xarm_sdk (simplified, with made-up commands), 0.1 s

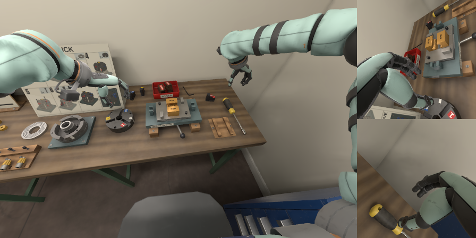R 593 -328 147, 0 0 -100, 10 -99 0, 52, tips 12 7 105, 20 72 105, 5 71 105. L 469 166 198, 0 0 -100, -68 73 0, 45, tips 12 -10 105, 20 -69 105, 5 -68 105. Base. Camera 155 -7 491, 59 -7 -80, -9 -100 2
right.set_servo_cartesian([593.2, -328.2, 147.0, 179.9, 0.2, 5.8])
right.set_gripper_position(552)
right.move_thumb(12.4, 6.6, 104.6)
right.move_index(20.4, 71.7, 105.0)
right.move_middle(5.1, 71.4, 105.0)
left.set_servo_cartesian([469.4, 165.9, 197.9, 179.9, -0.1, -136.9])
left.set_gripper_position(479)
left.move_thumb(12.4, -10.4, 104.9)
left.move_index(20.3, -68.6, 105.5)
left.move_middle(5.0, -68.2, 105.4)
base.move(0.0, 0.0, 0.0)

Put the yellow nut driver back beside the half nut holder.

right.set_servo_cartesian([593.4, -328.8, 160.5, 179.9, 0.3, 5.8])
right.set_gripper_position(549)
right.move_thumb(12.6, 7.1, 103.8)
right.move_index(20.3, 72.5, 105.8)
right.move_middle(5.0, 71.5, 105.0)
left.set_servo_cartesian([469.6, 165.6, 197.9, 179.9, -0.1, -136.9])
left.set_gripper_position(481)
left.move_thumb(12.5, -10.5, 104.7)
left.move_middle(4.9, -67.8, 105.0)
